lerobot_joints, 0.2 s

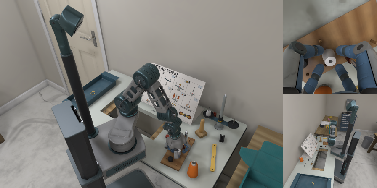R joints -46 115 26 132 -10 19 -23, 337 -139 42, 17 1 -98, 73 -68 12, 43, tips 0 -31 157, 31 0 157, 0 31 157, -32 0 158. Torso joints 578. Base. Camera -211 -801 1206, 35 68 -65, 86 -51 -7
{"j1.pos": -46.1, "j2.pos": 114.8, "j3.pos": 25.6, "j4.pos": 132.3, "j5.pos": -10.1, "j6.pos": 18.7, "j7.pos": -22.7, "grip.pos": 27, "thumb_x.pos": 0.0, "thumb_y.pos": -31.1, "thumb_z.pos": 157.4, "index_x.pos": 31.1, "index_y.pos": 0.0, "index_z.pos": 157.3, "middle_x.pos": 0.0, "middle_y.pos": 31.0, "middle_z.pos": 157.0, "ring_x.pos": -31.8, "ring_y.pos": 0.0, "ring_z.pos": 157.8, "t1.pos": 578.3, "forward.pos": 0.0, "left.pos": 0.0, "turn_left.pos": 0.0}

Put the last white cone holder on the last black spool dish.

{"j1.pos": -46.1, "j2.pos": 114.8, "j3.pos": 25.6, "j4.pos": 132.3, "j5.pos": -10.1, "j6.pos": 18.7, "j7.pos": -22.7, "grip.pos": 18, "thumb_x.pos": 0.0, "thumb_y.pos": -19.1, "thumb_z.pos": 157.4, "index_x.pos": 20.1, "index_y.pos": 0.0, "index_z.pos": 157.3, "middle_x.pos": 0.0, "middle_y.pos": 20.0, "middle_z.pos": 157.0, "ring_x.pos": -18.8, "ring_y.pos": 0.0, "ring_z.pos": 156.8, "t1.pos": 578.3, "forward.pos": 0.0, "left.pos": 0.0, "turn_left.pos": 0.0}
